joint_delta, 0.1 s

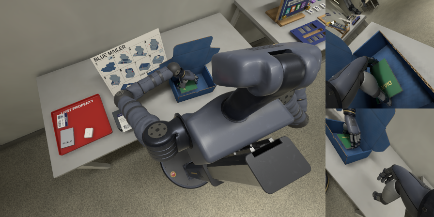R joints -35 37 62 137 80 -92 -18, 278 -420 167, 0 0 -100, 94 34 0, 38, tips 15 20 124, 21 73 125, 4 73 125, -12 74 122, -27 76 109. L joints 60 17 -85 97 73 -54 -20, 398 -103 30, 0 0 -100, 9 100 -1, 96, tips 14 17 121, 21 -109 122, 4 -109 123, -12 -109 121, -28 -102 103. Torso joints 676. Base. Camera -13 254 880, 35 -15 -92, -41 -91 -1

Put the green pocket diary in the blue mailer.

R500500500501500500501501t501500500i500500499m500499500l500500500 L486499494487491514487500t499480505i499513504m501504501r501503501 B500500500
